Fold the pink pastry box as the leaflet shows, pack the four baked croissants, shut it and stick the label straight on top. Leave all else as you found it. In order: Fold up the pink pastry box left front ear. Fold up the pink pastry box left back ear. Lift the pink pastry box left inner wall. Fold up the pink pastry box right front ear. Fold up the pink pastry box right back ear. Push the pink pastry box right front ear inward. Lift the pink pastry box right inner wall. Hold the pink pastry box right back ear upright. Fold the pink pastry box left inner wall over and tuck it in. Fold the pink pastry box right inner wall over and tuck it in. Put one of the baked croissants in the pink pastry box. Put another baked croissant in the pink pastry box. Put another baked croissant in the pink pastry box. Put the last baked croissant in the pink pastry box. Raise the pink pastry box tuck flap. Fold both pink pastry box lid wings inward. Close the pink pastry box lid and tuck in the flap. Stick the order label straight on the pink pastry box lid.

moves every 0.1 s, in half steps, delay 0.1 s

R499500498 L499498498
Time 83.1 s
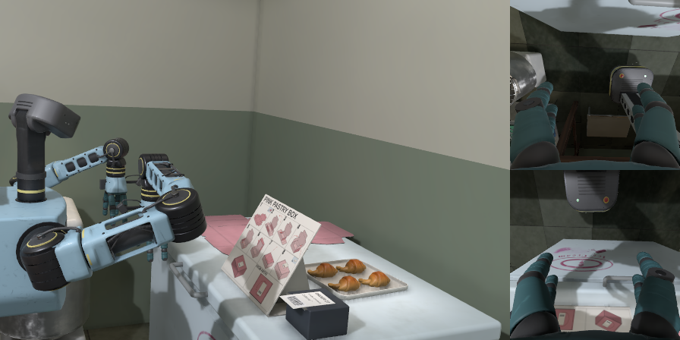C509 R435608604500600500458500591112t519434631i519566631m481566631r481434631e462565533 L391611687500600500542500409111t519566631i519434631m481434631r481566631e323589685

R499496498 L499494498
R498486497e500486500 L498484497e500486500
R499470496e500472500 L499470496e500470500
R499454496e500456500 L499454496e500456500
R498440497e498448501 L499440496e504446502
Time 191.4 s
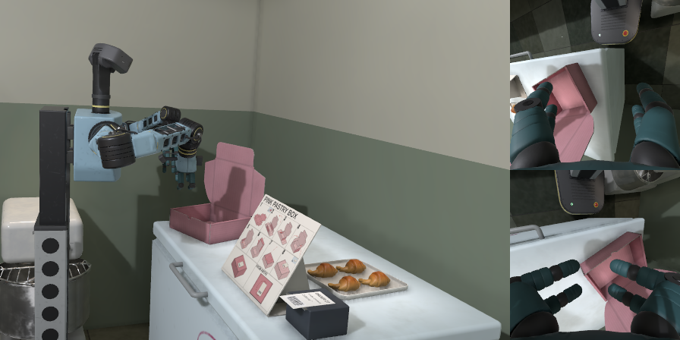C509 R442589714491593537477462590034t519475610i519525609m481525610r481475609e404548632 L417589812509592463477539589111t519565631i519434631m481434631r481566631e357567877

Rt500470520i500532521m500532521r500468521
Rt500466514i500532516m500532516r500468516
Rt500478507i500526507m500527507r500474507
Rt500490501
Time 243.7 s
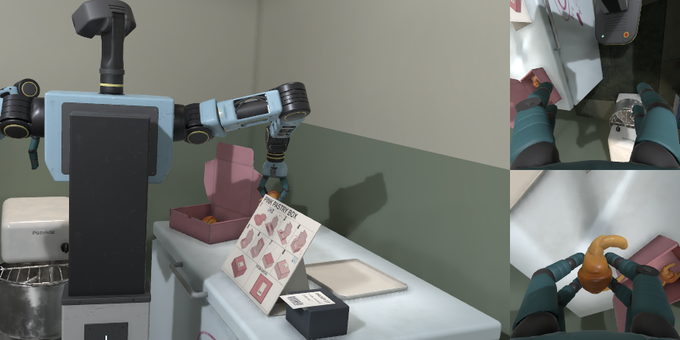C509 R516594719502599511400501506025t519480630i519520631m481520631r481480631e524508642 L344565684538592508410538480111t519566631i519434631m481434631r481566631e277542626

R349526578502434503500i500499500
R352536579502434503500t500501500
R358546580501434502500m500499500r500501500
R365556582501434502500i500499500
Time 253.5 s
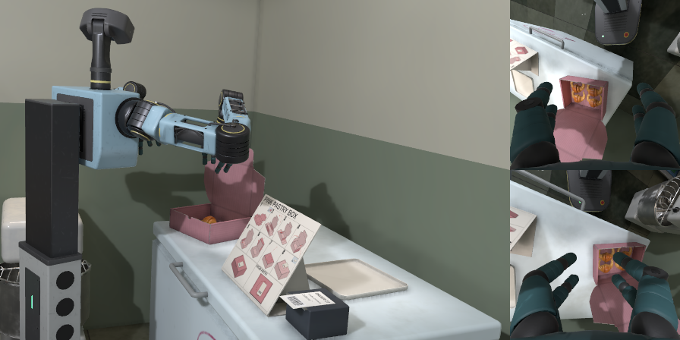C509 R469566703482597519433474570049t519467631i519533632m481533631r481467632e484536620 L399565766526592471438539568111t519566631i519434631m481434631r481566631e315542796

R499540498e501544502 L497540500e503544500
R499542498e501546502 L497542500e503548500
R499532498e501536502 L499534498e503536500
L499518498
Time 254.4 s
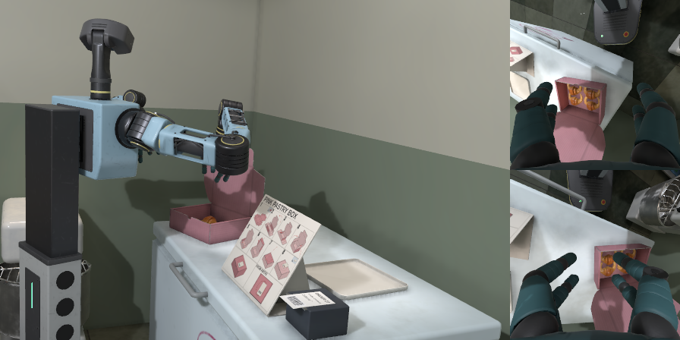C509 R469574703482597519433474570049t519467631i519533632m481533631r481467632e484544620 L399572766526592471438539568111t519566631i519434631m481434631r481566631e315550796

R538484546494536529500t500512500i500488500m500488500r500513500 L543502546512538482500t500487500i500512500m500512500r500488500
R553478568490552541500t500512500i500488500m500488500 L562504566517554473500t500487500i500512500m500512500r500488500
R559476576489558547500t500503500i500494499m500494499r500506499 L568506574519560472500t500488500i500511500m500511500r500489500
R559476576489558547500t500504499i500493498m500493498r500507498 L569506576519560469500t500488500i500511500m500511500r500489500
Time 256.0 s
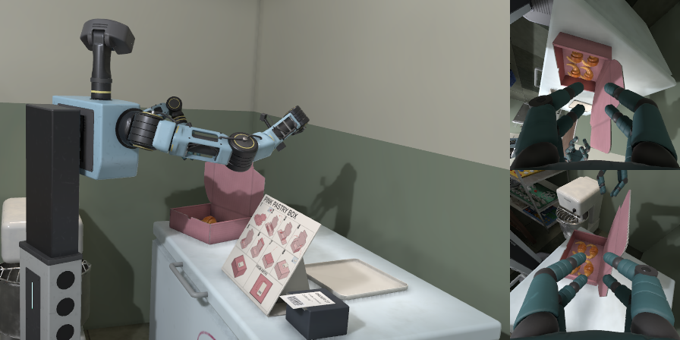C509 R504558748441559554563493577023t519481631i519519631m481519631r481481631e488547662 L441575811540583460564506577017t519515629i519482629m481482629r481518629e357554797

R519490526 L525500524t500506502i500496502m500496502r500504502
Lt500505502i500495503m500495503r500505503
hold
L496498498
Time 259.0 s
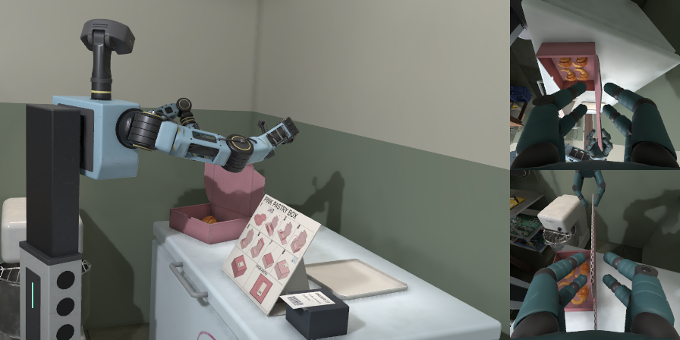C509 R496566767443555561574504567023t519481631i519519631m481520631r481481631e485551671 L446576816540582459574496567022t519520631i519481631m481481631r481519631e363551796

hold
R498498497
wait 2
Rt500505500i500495500m500495500r500505500
hold
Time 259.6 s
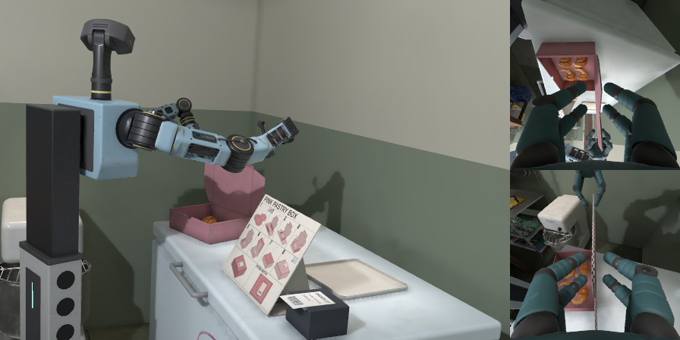C509 R496566767443555561574504567023t519481631i519519631m481520631r481481631e485551670 L446576816540582459574496567022t519520631i519481631m481481631r481519631e363551796

Rt500506500i500495500r500505500
Rt500506500i500495500m500495500r500505500
Rt500505500i500495500m500495500r500505500
Rt500506500i500495500m500495500r500505500
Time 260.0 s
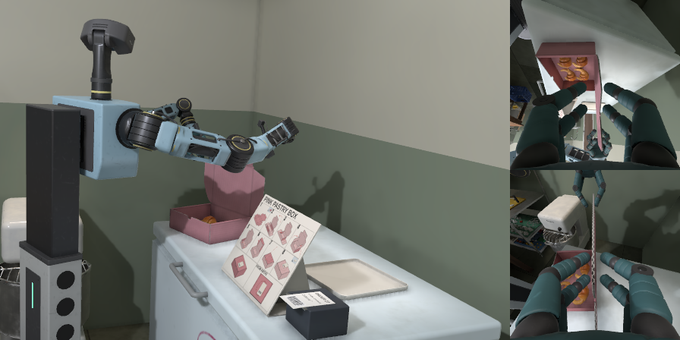C509 R496566767443555561574504567011t519487631i519514631m481515631r481486631e485551670 L446576816540582459574496567022t519520631i519481631m481481631r481519631e363551796

Rt500506500i500495500m500495500r500505500
Rt500506500i500495500m500495500r500505500
Rt500501500i500495500m500495500r500505500
Rt500505498i500494498m500494498r500505498
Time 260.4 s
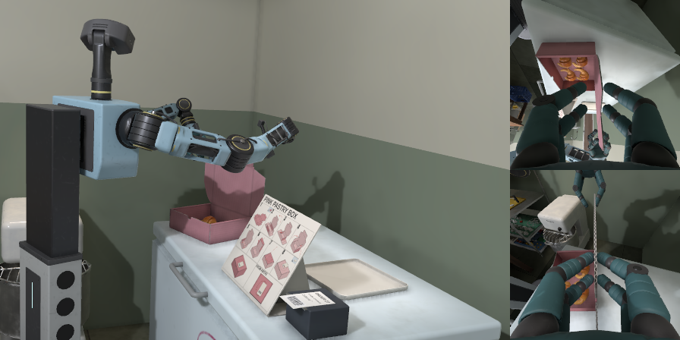C509 R496566766443555561574504567000t519493632i519509631m481510631r481491631e485551670 L446576816540582460574496567022t519520631i519481631m481481631r481519631e363551796

Rt500513493i500483491m500483491r500516491
Rt500520488i500474483m500474483r500526483
Rt500521487i500471480m500471480r500528481
Rm500472481r500527482
hold
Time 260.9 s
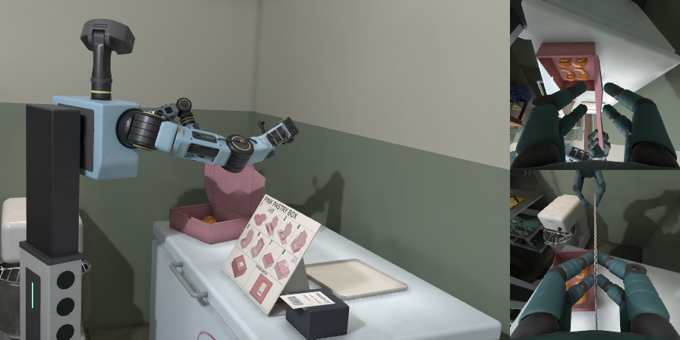C509 R496566767443555561574504567000t519495631i519507631m481507630r481494630e485551670 L446576816540582459574496567022t519520631i519481631m481481631r481519631e363551796

Ri500472481
R491498491510500490500
R480500480524500475500e512526437
R469500471540500459500
R460502462545500450500
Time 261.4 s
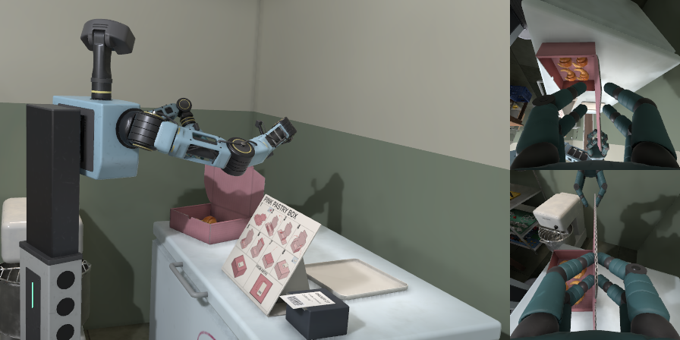C509 R495566766447555565574493567000t519495630i519508631m481507630r481494630e486553667 L446576816540582459574497567022t519520631i519481631m481481631r481519631e363551796

R459506460550498447500
R459508460549498445500
R460512462551498444500t500518490i500470480m500473482
R460514465551498444500
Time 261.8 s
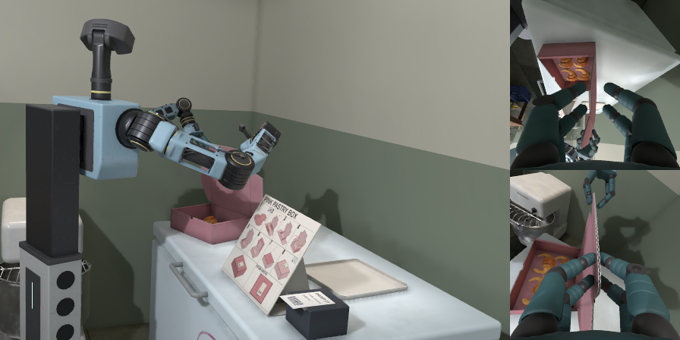C509 R489567760463549579567455559000t519496630i519509631m481506630r481493630e486560648 L446576816540582459574496567022t519520631i519481631m481481631r481519631e363551796

R460516465551498444500
R461516466551498444500e472520417
R464520467551498444500e470518423
R462524468551498444500t500515491
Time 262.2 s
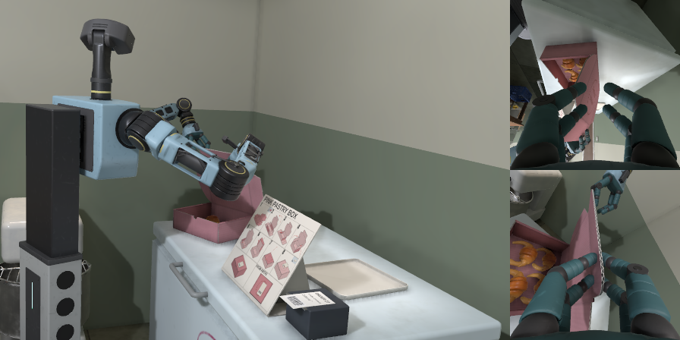C509 R483570755475534591547422542000t519497629i519510631m481506630r481493631e482564632 L446576816540582459574497567022t519520631i519481631m481481631r481519631e363551796

R463530470551500444500
R466532473549500445500
R471534477548500443500
R475534479550500442500
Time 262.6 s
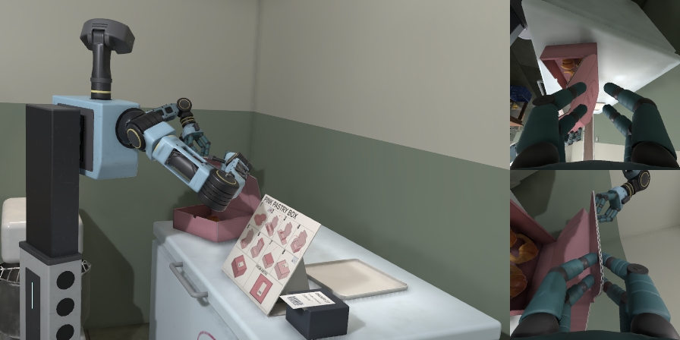C509 R478574750482514597520404517000t519497629i519510631m481506630r481493631e476569622 L446576816540582459574497567022t519520631i519481631m481481631r481519631e363551796

R483534483550502442500
R492532489551504444500
R498530494551504444500
R501528502552502443500
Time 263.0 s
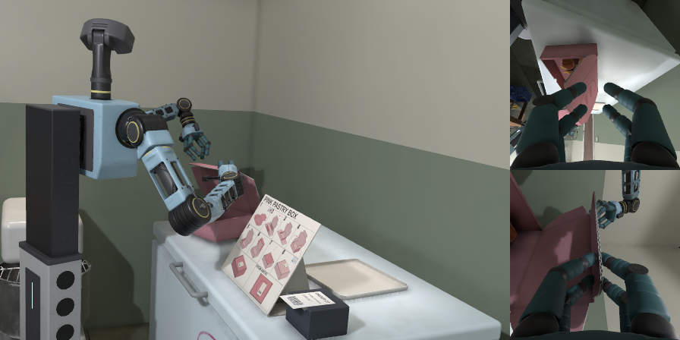C509 R475579748483492598489401490000t519497629i519510631m481506630r481493630e457589622 L446576816540582460574496567022t519520631i519481631m481481631r481519631e363551796

R503528505552500443500
R504526509552500443500t499515492i500468479e446540590
R507514510533500464500e479520564
R509494513500502497500e513500515
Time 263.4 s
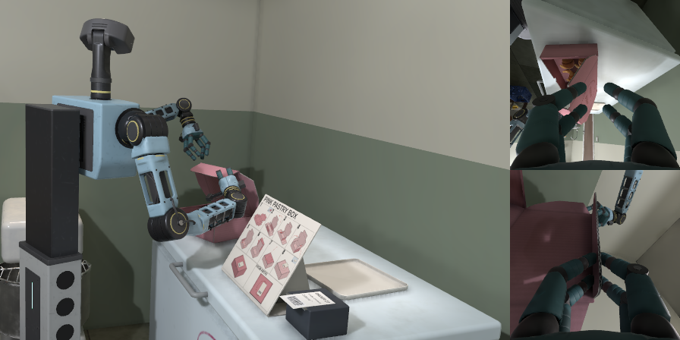C509 R476583748478470593461415464000t519497630i519509631m481506630r481493630e441600636 L446576816540582460574496567022t519520631i519481631m481481631r481519631e363551796

R513476515469502529500e546480472
R515468514452500549500e579458446
R518464514448500557500e608436442
R518464514446500558500
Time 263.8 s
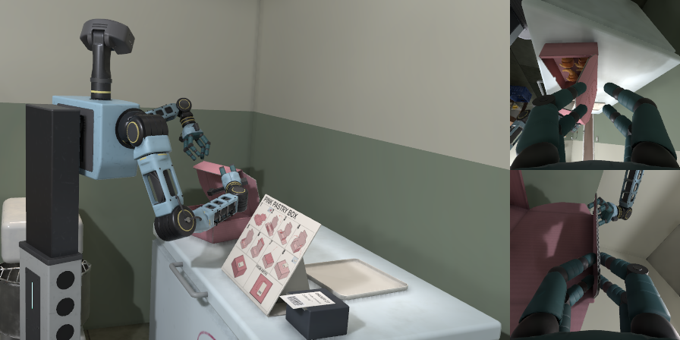C509 R479580751481481596474406477000t518496630i519509631m481506630r481493630e446599635 L446576816540582460574496567022t519520631i519481631m481481631r481519631e363551796

R519464516446500558500i500468478m500474483r500528481
R519466516444500560500
R522466516444502560500
R523466515444502560500
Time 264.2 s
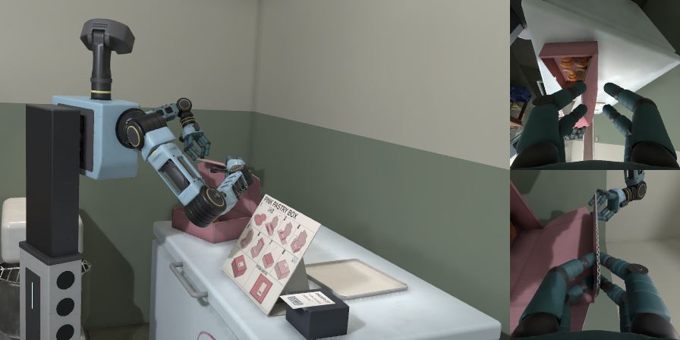C509 R482575755483506598508401507000t518496630i519509631m481506630r481493630e467583627 L447576816540582460574496567022t519520631i519481631m481481631r481519631e363551796

R521470512452502549500
R513480505469502532500
hold
hold
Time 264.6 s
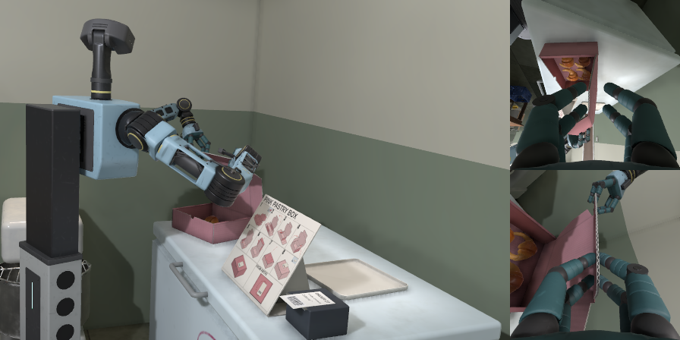C509 R485572757480524595533410530000t518496630i519509630m481506630r481494630e480568630 L447576816540582460574496567022t519520631i519481631m481481631r481519631e363551796

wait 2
Rt500512494i500475485m500479488r500522487
Rt500504498i500491496m500493497r500508497
Rt500499500i500501500m500501500r500499500
Rt500497500i500503500m500503500r500497500
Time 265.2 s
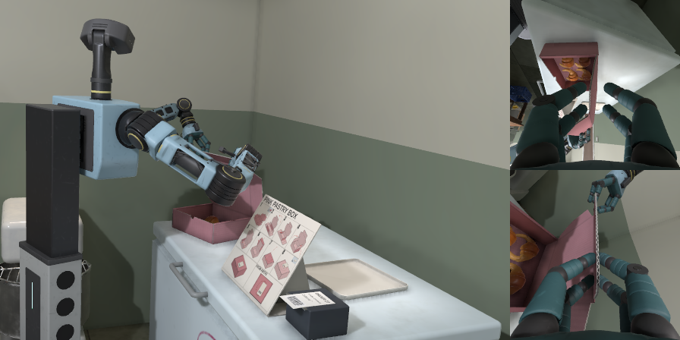C509 R485572756480525595534411531000t518495631i519509631m481507631r481493631e480567630 L447576816540582460574496567022t519520631i519481631m481481631r481519631e363551796

Rt500495500i500505500m500505500r500495500
Rt500486500i500512500m500513500r500487500
Rm500511500r500489500
Rt500491500i500506500m500507500r500493500
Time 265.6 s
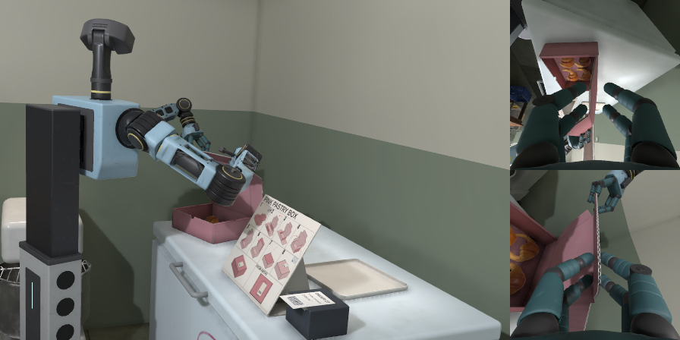C509 R485572756480525595534411531009t518489631i519514631m481512631r481488631e480567630 L446576816540582460574496567022t519520631i519481631m481481631r481519631e363551796

Ri500501500
hold
R501496492
R521490460
R543482422498500501500
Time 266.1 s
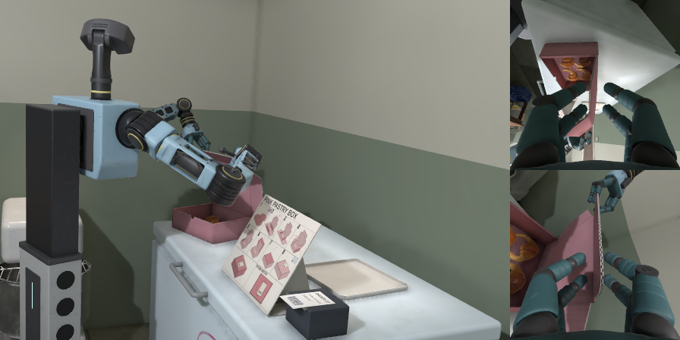C509 R485572756480525595534411531024t518480631i519520631m481519631r481481631e480567630 L446576816540582460574496567022t519520631i519481631m481481631r481519631e363551796

R560478395498494497500
R567476391496484488500
R559482414496468474500e500484483
R546490445495454459500e514496527
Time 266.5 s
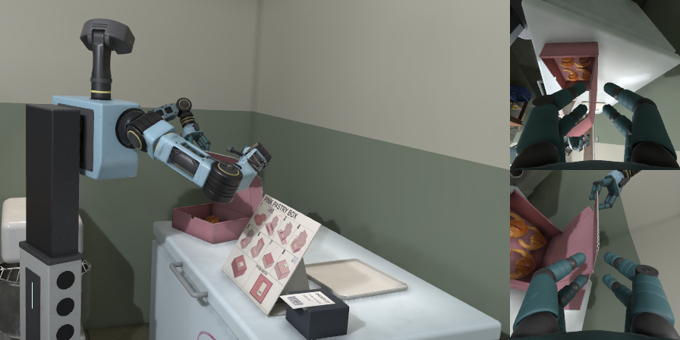C509 R494569742478527594531411533024t518480631i519520631m481519631r481481631e478563620 L446576816540582459574496567022t519520631i519481631m481481631r481519631e363551796

R537496469494444450500e525500559
R532500479492440444500
R529500482492438441500
R529498482492438441500
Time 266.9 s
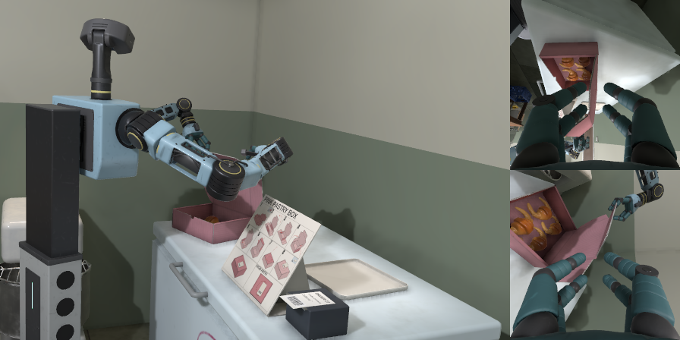C509 R501568735461537584498408540024t518480631i519520631m481519631r481481631e481562625 L447576816540582460574496567022t519520631i519481631m481481631r481519631e363551796

R527498483494438443500 L496498498
R527500486495438442500
R523502494500438441500
R518504502505440442500
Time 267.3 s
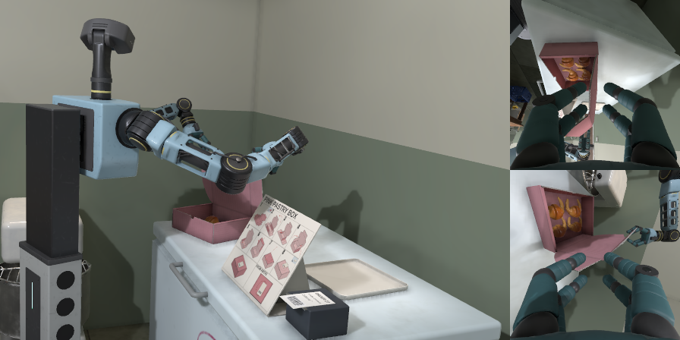C509 R506569732450555567456417535024t518480631i519520631m481519631r481481631e485559638 L447576816540582460574496567022t519520631i519481631m481481631r481519631e363551796

R514508510514440443500 L497498500
R510510517519440444500
R509510523525440445500
R509510526526440447500
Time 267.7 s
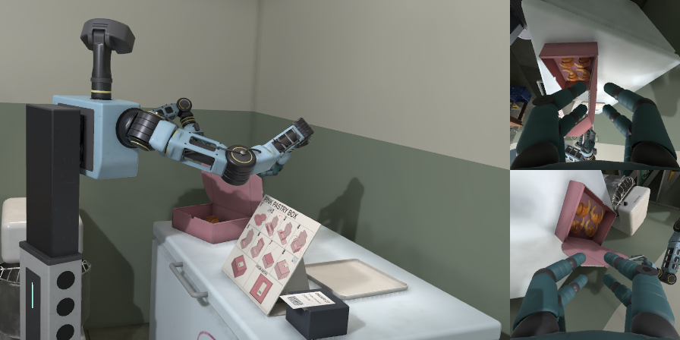C509 R509570732449567553424435509024t518480631i519520631m481519631r481481631e488555648 L447576816540582460574496567022t519520631i519481631m481481631r481519631e363551796

R509510526526440447500 L497500500
R507512524528442446500
R507510524528442446500
R509512523529442447500
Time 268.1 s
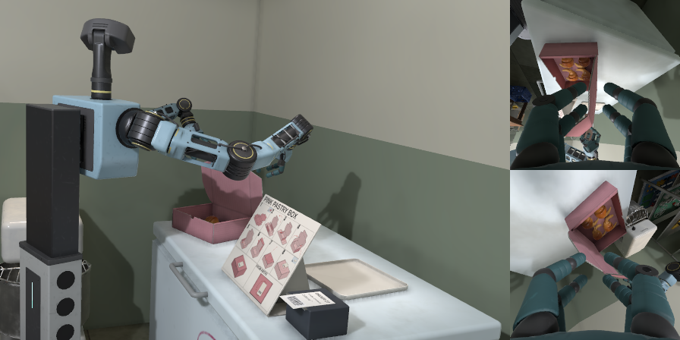C509 R511573737454576546411466469024t518480631i519520631m481519631r481481631e488553656 L447576817540582460574496567022t519520631i519481631m481481631r481519631e363551796

R509510523527440449500
R506512523525444450500
R504508516519460464500
R501502509510478480500
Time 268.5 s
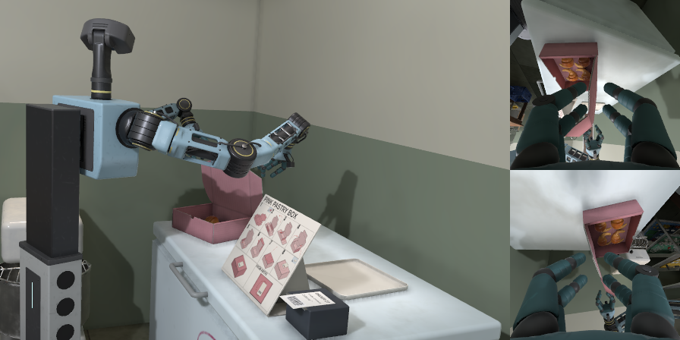C509 R513575741461580544420494441024t518480631i519520631m481519631r481481631e488552659 L447576816540582460574496567022t519520631i519481631m481481631r481519631e363551796

R498500501504492492500
hold
R498498497
hold
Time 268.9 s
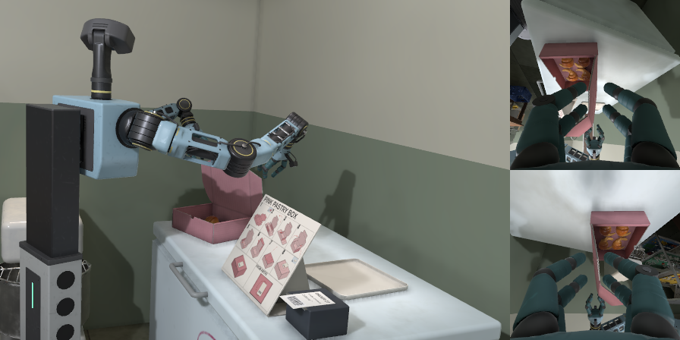C509 R513576742463582544426503433024t518480631i519520631m481519631r481481631e487552660 L447576816540582460574496567022t519520631i519481631m481481631r481519631e363551796

hold
L496498498
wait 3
R487520509505500497500e501506494 L506518484502500496500
R475540520507500493500e497520490 L515538470507498493500
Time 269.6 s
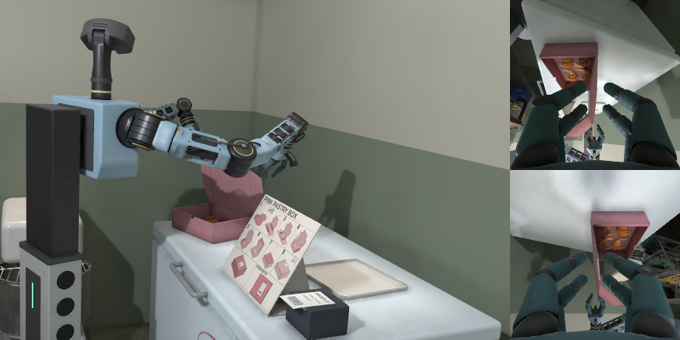C509 R514575742464582544426503433024t518480631i519520631m481519631r481481631e487552660 L446576816540582460574496567022t519520631i519481631m481481631r481519631e363551796

R467556529509498489500 L522556459509498489500
R463560531511498487500 L526560457511498487500
R463560534513498488500 L527560456511498487500
R463558531512498489500 L527558459511498487500
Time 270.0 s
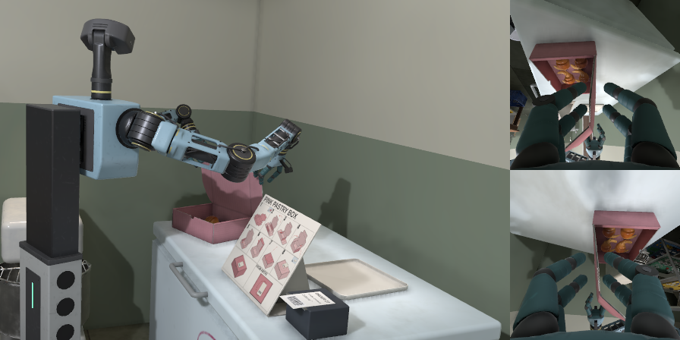C509 R510583746467582547427510433024t518480631i519520631m481519631r481481631e487556657 L450583811545582463573490567023t519520631i519480631m481481631r481519631e360557795

R474542521 L519540469
L509522481504500495500
hold
R497500500502500499500
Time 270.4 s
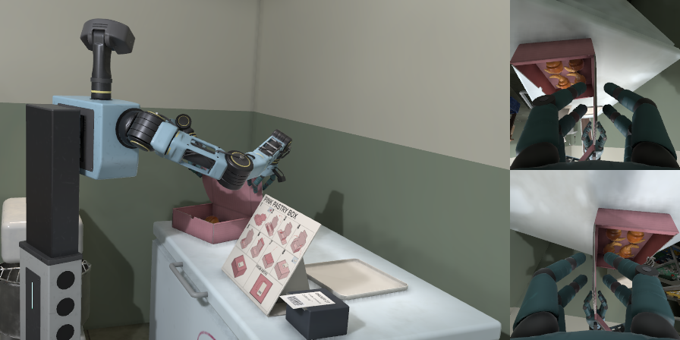C509 R505591750471581551428517433024t518480631i519520631m481519631r481481631e485561656 L454591806549581468572483567023t519520631i519480631m481481631r481519631e358563794

hold
hold
hold
Rt500504500i500495500m500496500r500504500 Lt500495500i500506500m500505500r500494500
hold
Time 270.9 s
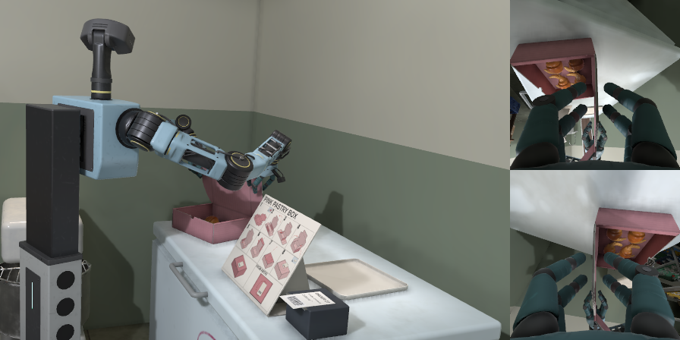C509 R505591751471581552428517433024t518480631i519520631m481519631r481481631e485561656 L454591806549581468572483567022t519520631i519481631m481481631r481519631e358563794

Rt500504500i500495500m500496500r500504500 Lm500506500
Rt500504500i500495500m500496500r500504500 Lt500495500i500506500m500506500r500494500
Rt500504500i500495500m500496500r500504500 Lt500495500i500506500m500505500r500494500
Rt500504500i500495500m500496500r500504500 Li500506500m500506500r500494500
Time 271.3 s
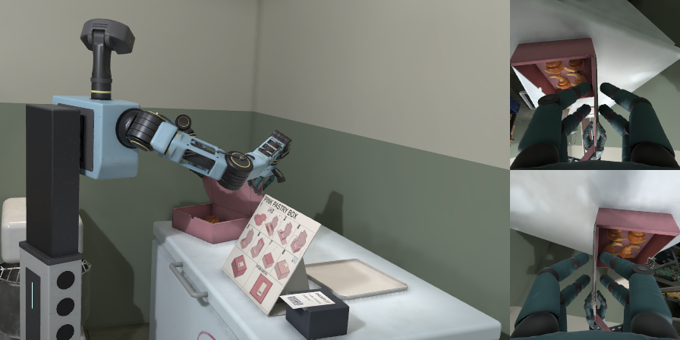C509 R505591751471581552428517433013t518485631i519514631m481514631r481485631e485561656 L454591806549581468572483567009t519513631i519487631m481487631r481513631e358563794

Rt500504500i500495500m500496500r500504500 Lt500495500i500506500m500506500r500494500
Rt500504500i500495500m500496500r500504500 Lt500495500i500506500m500506500r500494500
Rt500504500i500495500m500496500r500504500 Lt500495500i500502499r500499499
Rt500504500i500495500m500496500r500504500 Lt500498498i500506497m500505497r500494497
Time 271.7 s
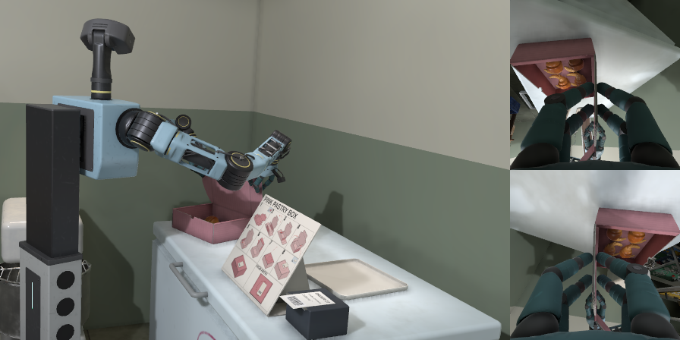C509 R505591751471581552428517433002t518490631i519509631m481510631r481490631e485561656 L454591806549581468572483567000t519508631i519492632m481492632r481508632e358563794

Rt500500501i500499500m500496500r500504500 Lt500493496i500514493m500514493r500485493
Rt500499500i500500499m500498500r500499500 Lt500488493i500522488m500521488r500477488
Rt500506497i500490495m500493496r500508496 Lt500487493i500523487m500522487r500476487
Rt500512494i500482491m500485492r500516492 Lr500477487
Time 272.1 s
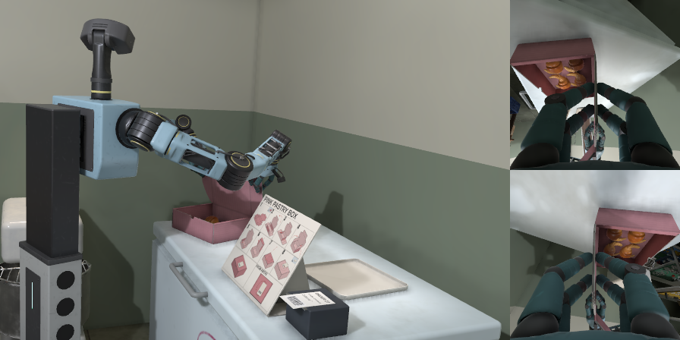C509 R505591751471581552428517433000t518492631i519507631m481507631r481492631e485561656 L454591806549581467572483567000t519507630i519494631m481494631r481507631e358563794

Rt500515492i500477487m500479488r500522488
Rt500514493i500478488
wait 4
R495498496501508502500 L495498496499492498500
R493500493504524502500 L493500493498478497500
R487500489505538504500 L487500489497462495500
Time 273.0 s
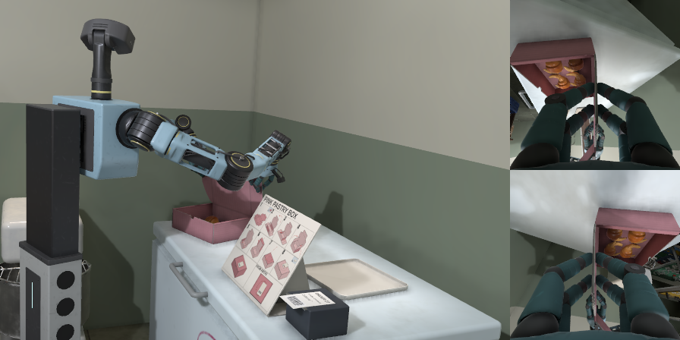C509 R505591751472580552426517434000t518493630i519506631m481506630r481493630e485562655 L454591806550580468571483569000t519507630i519494631m481494631r481507631e358563794

R483500487506546505500 L487500485495454493500e445518502
R483502487506548505500 L486502483494452492500
R482502488508548504500 L487502485494452492500
R481502491509548506500 L488502484494452492500i500520488
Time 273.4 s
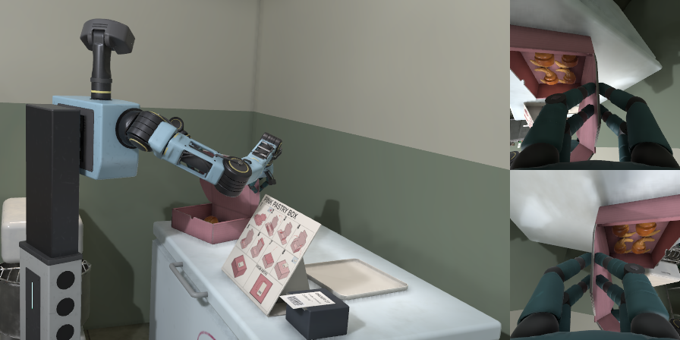C509 R503591749484578561412517455000t518492630i519505630m481507630r481493630e484564647 L452592804559578480551483584000t519508630i519495631m481493631r481507631e349567794

R481502491509548506500 L490502483494452492500
R481502491509548506500 L490504483494452492500
R480504492509550506500 L492504481493450490500i500519489
R480504492511550505500 L492504481493450490500
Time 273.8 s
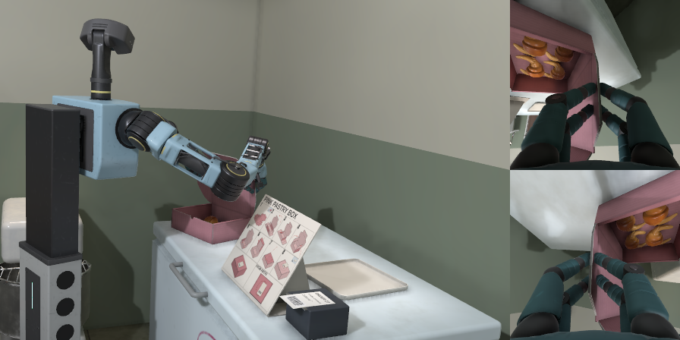C509 R501592748500575566403517481000t518491630i519505630m481507630r481494630e483566639 L451592802566575495526483595000t518509630i519495630m481493631r481506631e342569793

R479504495511550505500i500481489r500518490 L492504479495450489500
R479504495511548505500 L493504480495452489500
R479504495512548506500 L495504479495452489500
R478506496513548505500 L495506479495452489500
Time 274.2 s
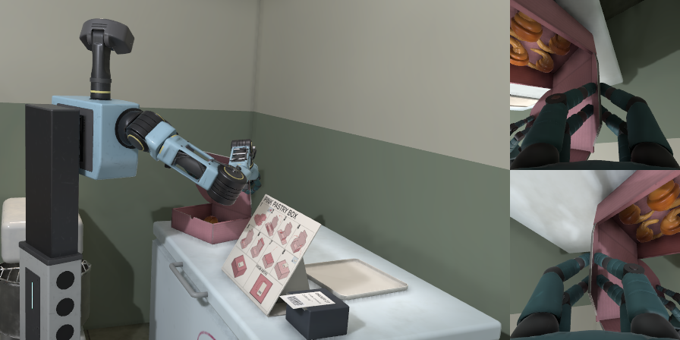C509 R498592747517571568402515509000t518491630i519505630m481508630r481494630e481568635 L450593799569571512498485599000t518509630i519495630m481492631r481506631e338572791

R478506496513550505500 L496506478493450487500i500518490m500523487r500480488
R477506499515550504500 L496506478495450486500
R477506499515550504500 L498506477495450486500
R478506501515548504500 L498506477496452484500
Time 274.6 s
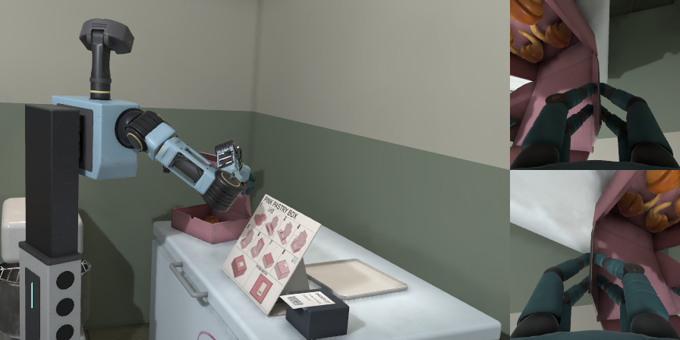C509 R495593747534567566407511536000t518491630i519505630m481508631r481494630e478573636 L449593796568567529471489595000t518509630i519495630m481492631r481505631e338577788

R477508502515548504500 L500508476496452484500
R477508502518548504500 L501508477496452484500
R477508502518548504500 L501508477496452484500
R478508504520548503500 L502508479494452482500
